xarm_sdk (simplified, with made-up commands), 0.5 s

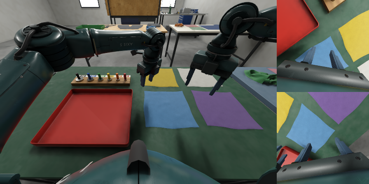R 400 -235 191, -1 0 -100, -65 -76 0, 78. L 517 -43 127, 14 6 -99, 68 -73 5, 48. Base. Head 0 43. Camera 112 0 431, 73 0 -68, 0 -100 0
right.set_servo_cartesian([400.1, -234.7, 191.1, 179.9, 0.4, -40.2])
right.set_gripper_position(606)
left.set_servo_cartesian([517.3, -42.7, 127.4, 177.0, -8.1, 43.1])
left.set_gripper_position(371)
base.move(0.0, 0.0, 0.0)
head.move(0.1, 43.0)

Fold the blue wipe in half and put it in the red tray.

right.set_servo_cartesian([416.7, -251.2, 159.3, 179.6, 0.2, -58.6])
right.set_gripper_position(523)
left.set_servo_cartesian([496.6, -49.0, 116.6, 177.4, -4.9, 60.0])
base.move(0.0, 0.1, 0.0)
